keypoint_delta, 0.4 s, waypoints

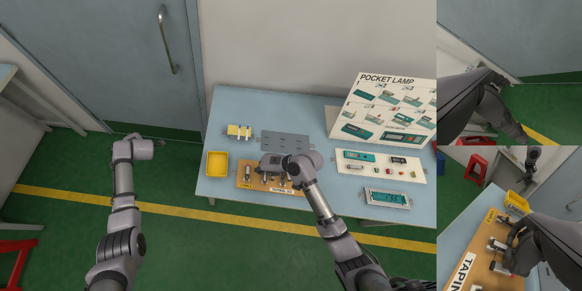R 196 803 239, -1 100 1, -95 -1 32, 0, tips 16 35 108, 21 54 109, 5 45 64, -12 42 58, -28 39 52. L -356 811 357, -20 98 -3, 60 10 -79, 96, tips 15 12 123, 26 -105 124, 5 -106 125, -16 -106 122, -40 -102 103. Base. Camera 1644, 0 91 42, 100 0 0

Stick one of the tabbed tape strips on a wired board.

R500502500505501498497501501t500496500i500504500m500500500r500499500l500499501 L500499500 B500500500
